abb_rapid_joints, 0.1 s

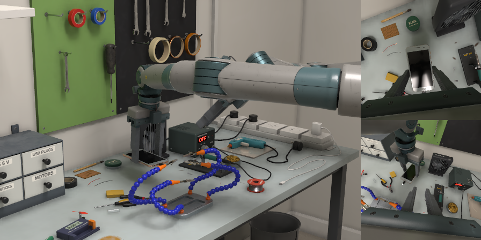R joints 78 -2 -76 96 35 -98 76, 672 167 204, 67 12 -73, 16 -99 -1, 30. L joints 92 22 -106 48 100 -75 14, 823 262 87, 9 -2 -100, -18 -98 0, 77. Torso joints 638. Camera -403 1572 689, 62 -74 -26, -77 -64 1
T_ROB_R: MoveAbsJ [77.8,-2.1,-75.6,95.8,35.5,-98.0,76.4], vmax, fine, tool0;
T_ROB_R: g_MoveTo 29.9;
T_ROB_L: MoveAbsJ [92.0,22.3,-105.6,47.8,100.1,-75.2,14.0], vmax, fine, tool0;
T_ROB_L: g_MoveTo 77.3;
Set_torso [638.4];

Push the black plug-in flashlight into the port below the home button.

T_ROB_R: MoveAbsJ [78.2,-1.4,-75.2,97.3,36.4,-99.3,76.7], vmax, fine, tool0;
T_ROB_L: MoveAbsJ [88.8,24.2,-106.0,49.5,100.2,-71.1,0.2], vmax, fine, tool0;
T_ROB_L: g_MoveTo 67.2;
